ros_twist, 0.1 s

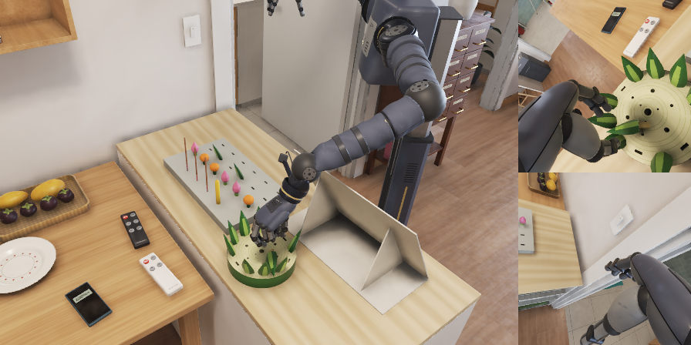R 402 -181 455, 0 0 -100, 100 0 0, 96, tips 15 -12 123, 21 106 124, 4 106 125, -13 107 122, -28 104 102. L 413 673 139, -14 -1 -99, -90 -42 13, 40, tips 15 -19 124, 24 -75 126, 6 -75 125, -10 -40 66, -21 -39 59. Base. Camera 411 1485 959, 4 -80 -60, -100 -6 2

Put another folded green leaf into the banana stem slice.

right_twist: {linear: {x: 0.000, y: 0.000, z: 0.000}, angular: {x: 0.00, y: 0.00, z: 0.00}}
right_gripper: {position: 0.096}
right_thumb: {thumb_x: 0.000, thumb_y: 0.000, thumb_z: 0.000}
right_index: {index_x: 0.000, index_y: 0.000, index_z: 0.000}
right_middle: {middle_x: 0.000, middle_y: 0.000, middle_z: 0.000}
right_ring: {ring_x: 0.000, ring_y: 0.000, ring_z: 0.000}
right_little: {little_x: 0.000, little_y: 0.000, little_z: 0.000}
left_twist: {linear: {x: 0.003, y: -0.012, z: -0.075}, angular: {x: -0.04, y: -0.04, z: -0.78}}
left_gripper: {position: 0.040}
left_thumb: {thumb_x: 0.000, thumb_y: 0.000, thumb_z: 0.000}
left_index: {index_x: 0.000, index_y: 0.000, index_z: 0.000}
left_middle: {middle_x: 0.000, middle_y: 0.000, middle_z: 0.000}
left_ring: {ring_x: 0.000, ring_y: 0.000, ring_z: 0.000}
left_little: {little_x: 0.000, little_y: 0.000, little_z: 0.000}
cmd_vel: {linear: {x: 0.000, y: 0.000}, angular: {z: 0.00}}
